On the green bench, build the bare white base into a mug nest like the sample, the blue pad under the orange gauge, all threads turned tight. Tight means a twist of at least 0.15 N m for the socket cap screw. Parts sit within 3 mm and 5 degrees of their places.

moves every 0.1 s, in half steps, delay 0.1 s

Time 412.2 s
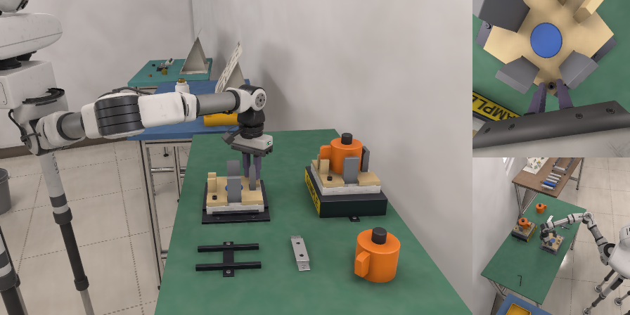C524 R508626501500600500420500560021e439560444

hold
hold
hold
R500500500500450500500e502516494
R500500500500402500500
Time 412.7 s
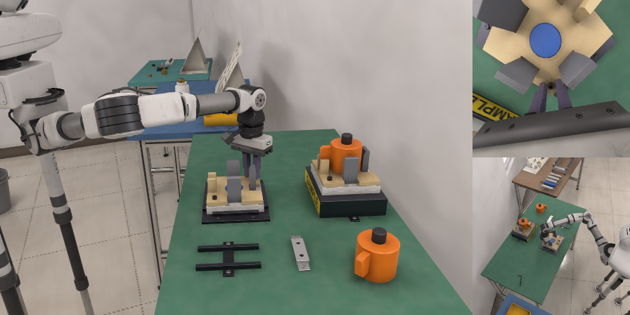C524 R508626502500600500418500557019e439560444

R503502499500380500500
R500502500500380500500
R500500500500378500500
R500500500500378500500
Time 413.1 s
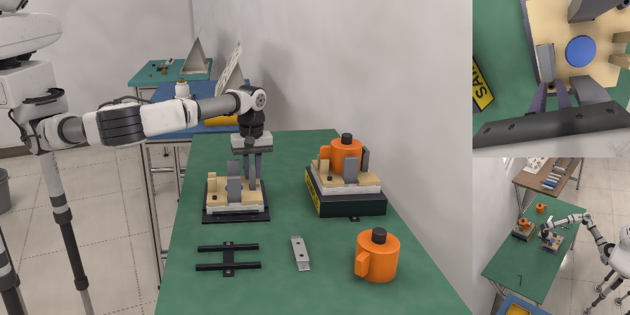C524 R508626501500600500403500475019e439565443

R502500501500380500500
R500500500500380500500
R500500500500378500500e503522497
R500498500500378500500
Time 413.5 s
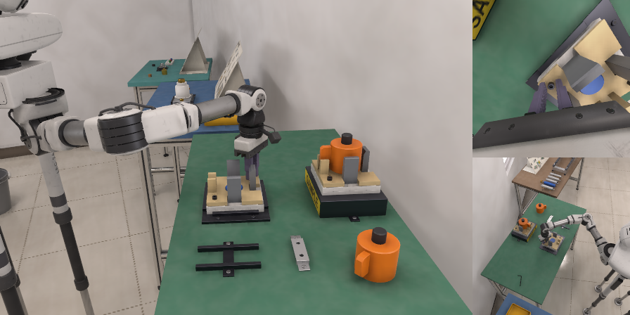C524 R508626501500600500457500410019e440568442

R499500502499380502500
R500500500500380500500
R500500500500378500500
R500500500500378500500
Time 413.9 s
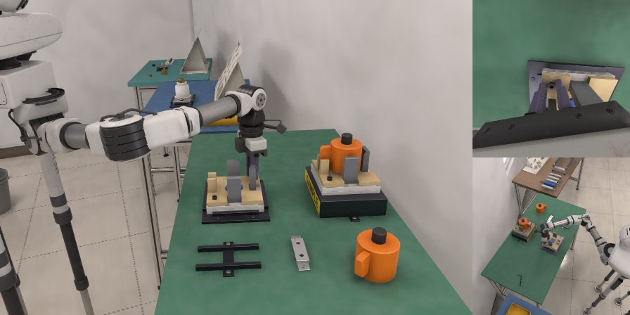C524 R508626502500600499532500405019e440572442

R499500502499378502500
R500500500500380500500
R500500500502380501500e503518499
R500500500502380501500
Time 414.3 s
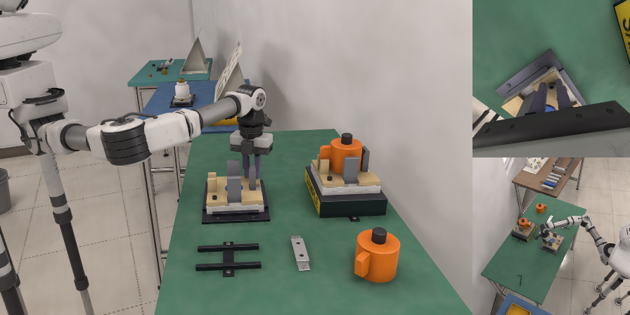C524 R508626501500600499597500475019e441574441

R500502500499378502500
R500500500500378500500
R500500500500380500500
R500500500500380500500
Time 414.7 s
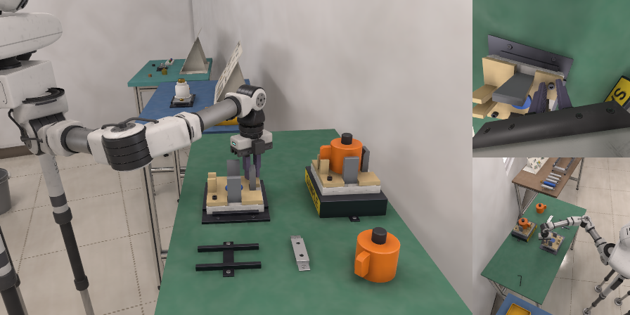C524 R508626502500600500581500559019e441577441

R500500500499378502500
R500500500499378502500
R500500500500380500500e502514501
R500500500500388500481
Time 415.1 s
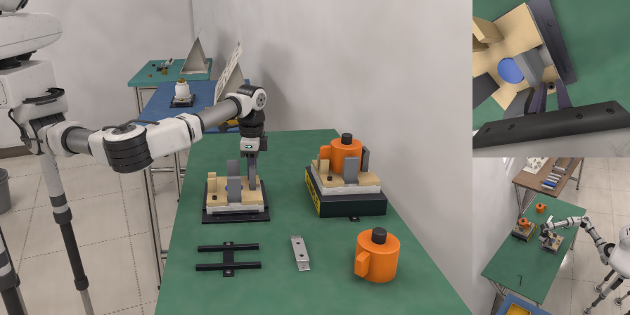C524 R508626501500600499516501599019e441578441

R500500500500428500500
R500500500500472500500
hold
hold
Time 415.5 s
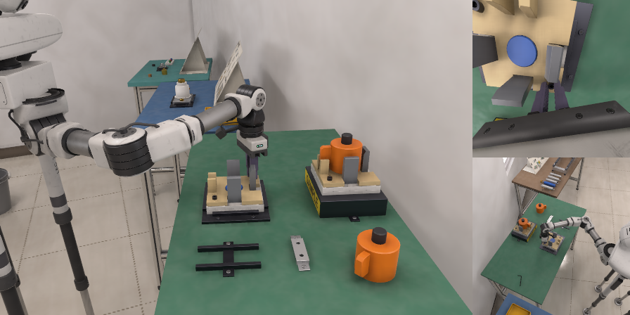C524 R508626501500600499463501593012e441580441

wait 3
R500500500500508500500
R500500500500546500500
R500500500500588500500
R500500500500612500500
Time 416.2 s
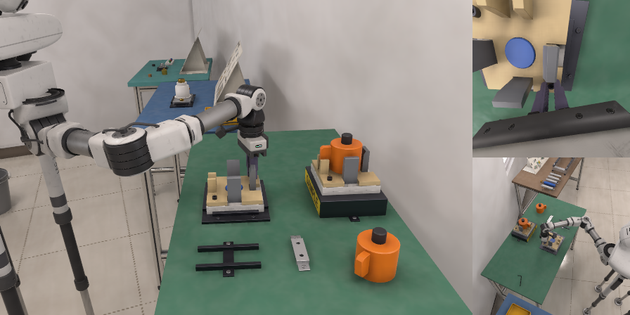C524 R508626501500600499476501597012e441579441

R500500500500616500500
R500500500500616500500
R500500500500616500500
R500500500500616500500
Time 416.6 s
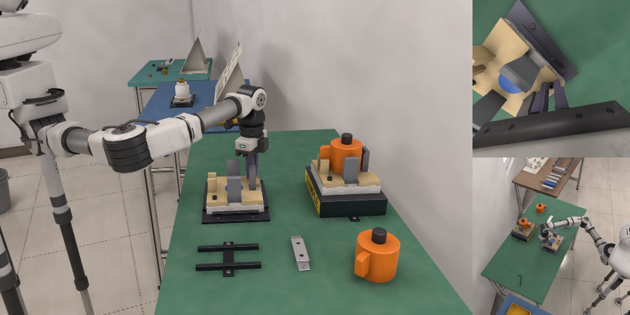C524 R508626501500600499555501583012e441578441

R500500500500616500500
R500500500498616499500
R500500500498616499500e500498500
R500500500498616499500
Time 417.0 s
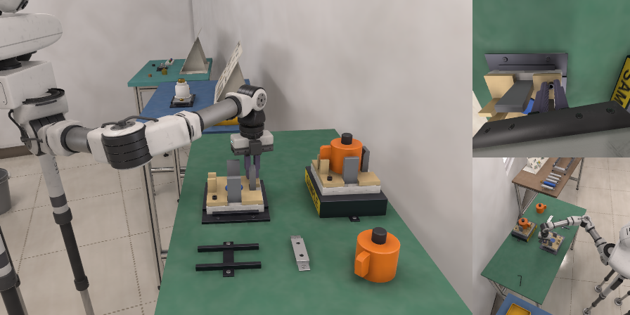C524 R508626501499600500599501514012e441575441

R500500500501616498500
R500500500501616498500
R500500500498616499500
R500500500498616499500
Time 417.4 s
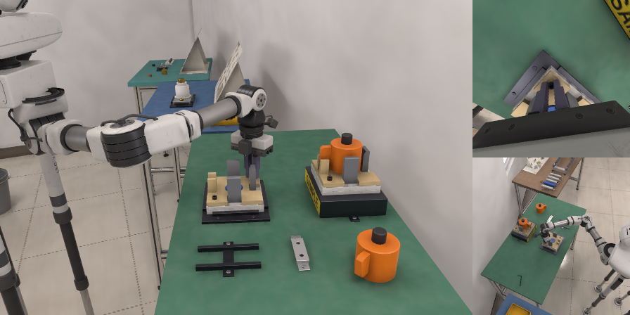C524 R508626501500600500576500435012e441575441

R500500500498616499500
R500500500500616500500
R500500500500616500500
R500500500498616499500
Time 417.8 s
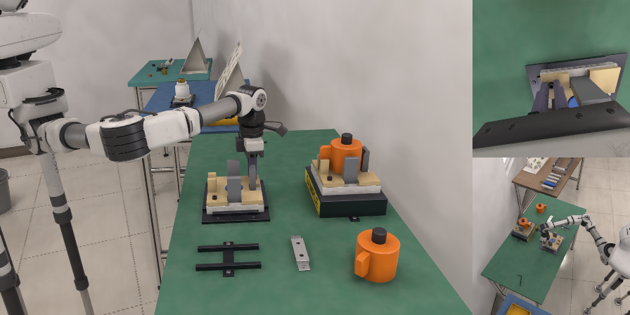C524 R508626501499600500502500400012e441572442

R500500500498616499500
R500500500498614499500
R498500499500616500500
R500500500500616500500
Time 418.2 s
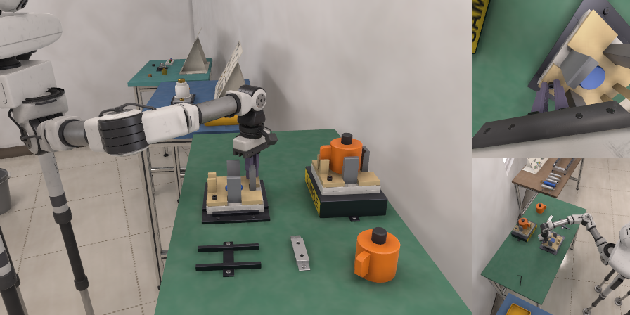C524 R508626501500600500427499431012e440568442

R500500500500608500500
R500498500498570499500
hold
R500498500500506500500
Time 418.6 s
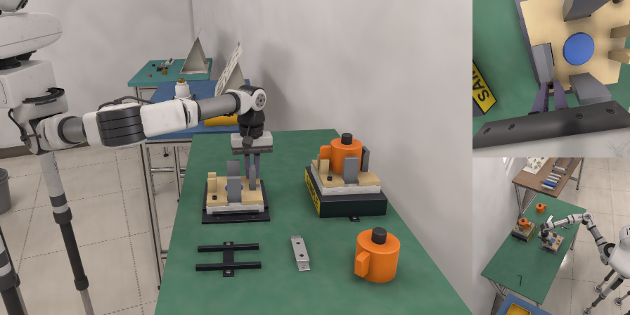C524 R508626502500600500400500495011e440565443

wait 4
R498498499
hold
hold
R499496497500536500500
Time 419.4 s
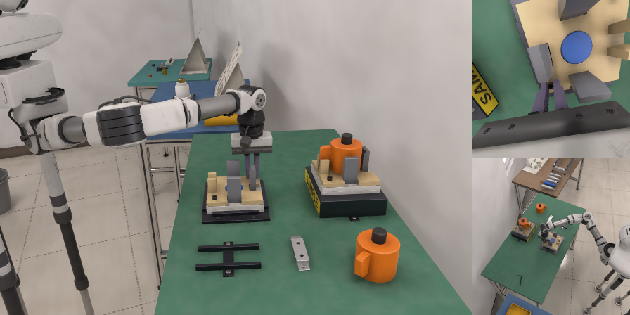C524 R508626502500600500400500498011e439565443

R499496497500568500500
R498498499500554500500
R498498499499522502500
hold
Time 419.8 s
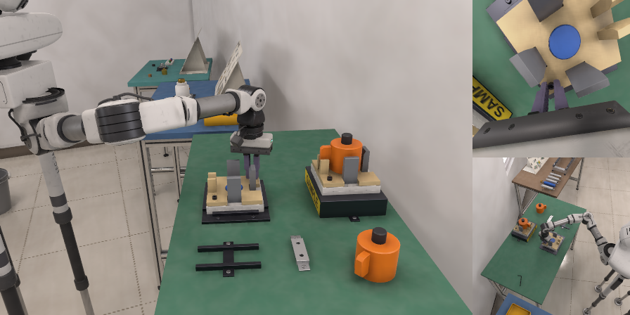C524 R508626501500600500404500528012e439563443

hold
R498498499500502500510
R498498499500502500507
hold
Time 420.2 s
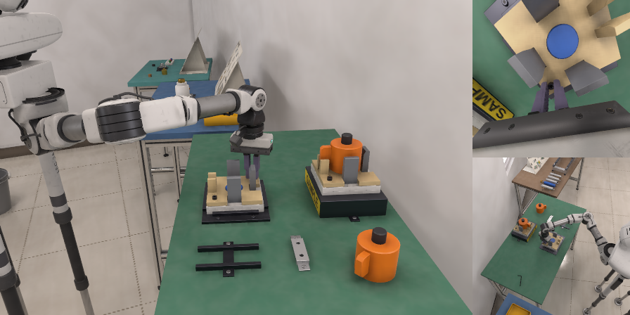C524 R508626501500600500405500530012e439563443

R500498500
hold
hold
hold
hold
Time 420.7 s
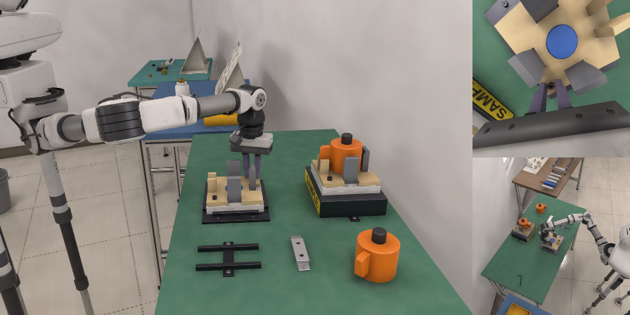C524 R508626501500600500405500530019e439563443

hold
hold
hold
R500502500
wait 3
R500478500500498500500
R501452498497494501500
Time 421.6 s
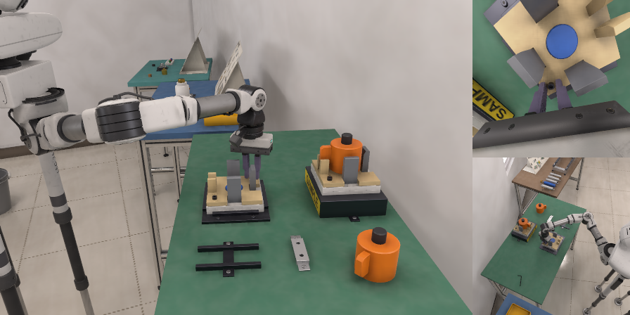C524 R508626501500600500405500530019e439563443

R505422491491480503500
R512406483482464503507
R527400469479456501500
R540406454477452501512
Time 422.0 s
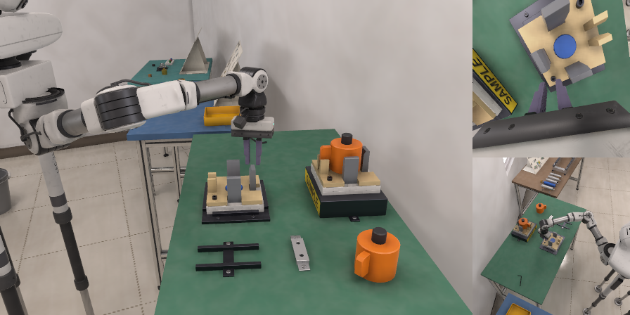C524 R509612499499600493401500516019e439555447

R556422438475450500500
R566440427473448498507
R571460416474448496500
R574476408475450492505
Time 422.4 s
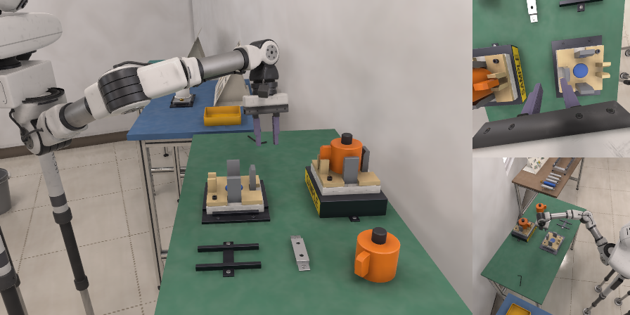C524 R518596490503598479401500485035e441549454

R572490406476450488500e495512484
R569498403477448486506e493530464
R566508399480448485500e484534451
R564514399480448483504e477528446
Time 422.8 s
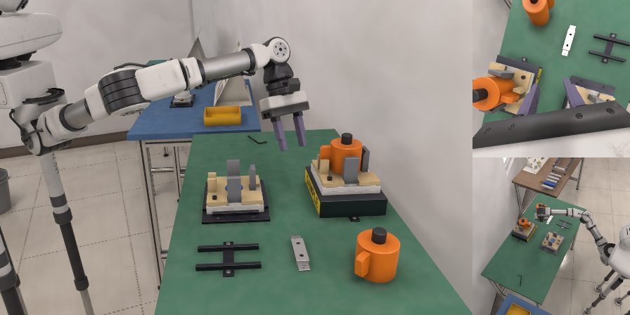C524 R533591471519592466413500450046e440551452

R558518399483448482500
R555522402483448480500
R551524401486450477500
R546526403489448475500
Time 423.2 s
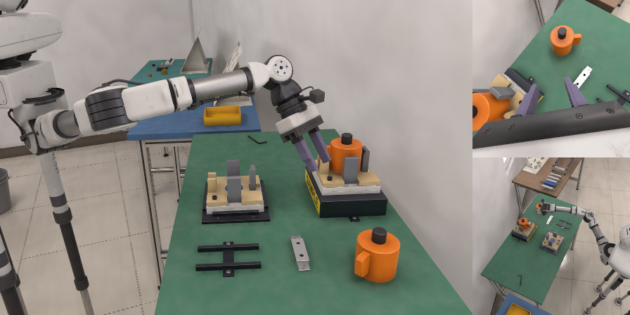C524 R547594447545583466441499419051e435557440

R542528402491448476500
R538530403493448475500
R534530408496450473500
R530530413497454476500
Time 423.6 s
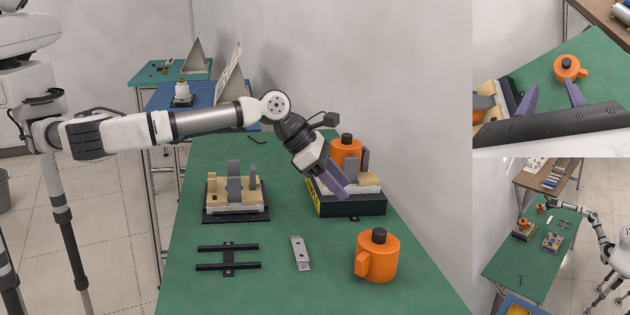C524 R556600427567572482474500403051e427568429

R522524431498464480500
R515518452500476485500
R507508477501486492500
R502504492
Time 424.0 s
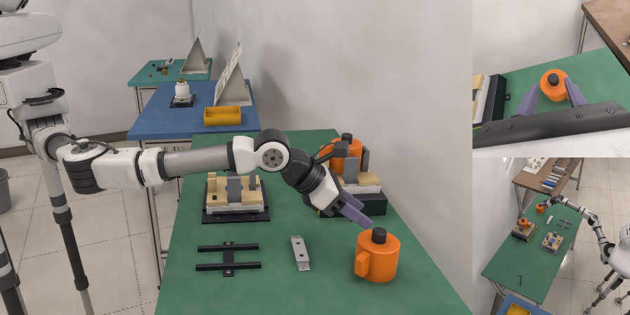C524 R561604413578562499499500400051e426582426

hold
hold
hold
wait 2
R511512504
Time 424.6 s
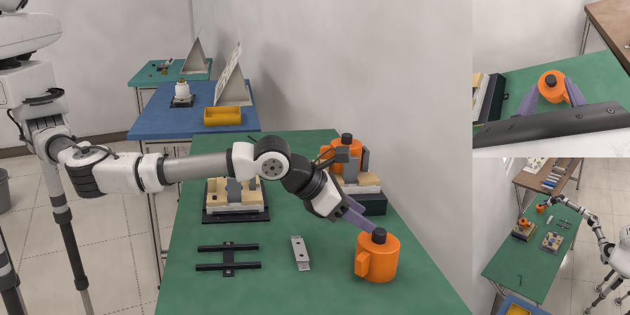C524 R561605411580560503503500400051e426583426

R521524507499502497500
R527532509
R526530504
R522526503
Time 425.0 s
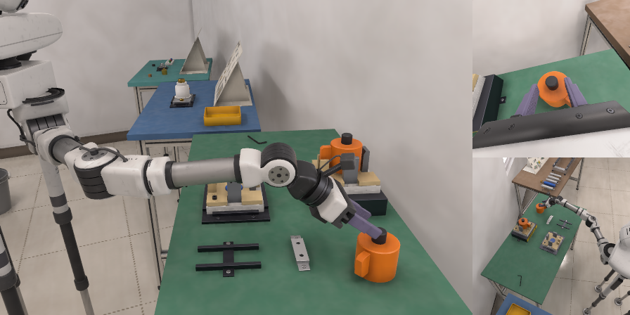C524 R565609412580560502502500400051e429585428

R519524500
R517520499
R515518500
R508512501
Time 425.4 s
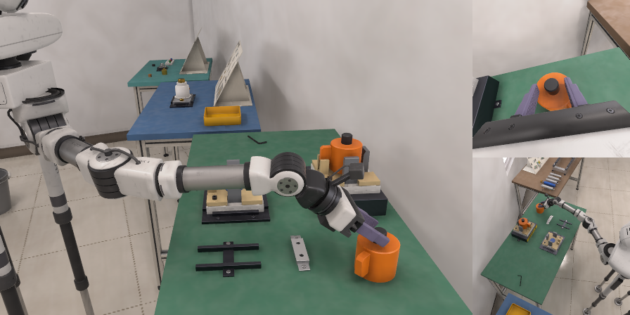C524 R569614413580560502502500400051e435588433

hold
hold
R500500500500500500460
R500500500500500500460
R500500500500500500460
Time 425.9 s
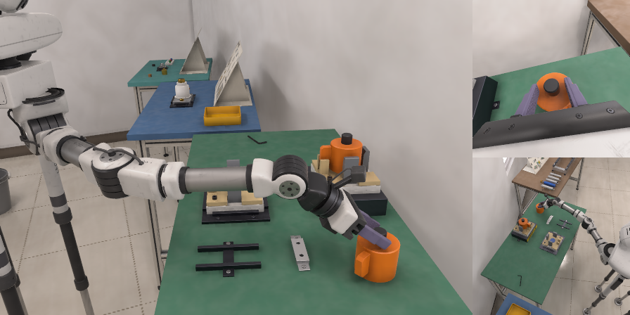C524 R570615413580560502502500400051e436588434

R500500500500500500460
R501500498500500500468
R500500500
hold
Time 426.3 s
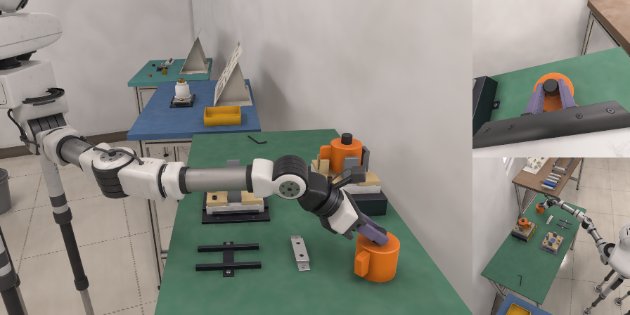C524 R570615413580559502502500400027e436588434

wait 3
R494478504500502500500
R487458513500504500500
R469436532501508498500
R448434550501514498500
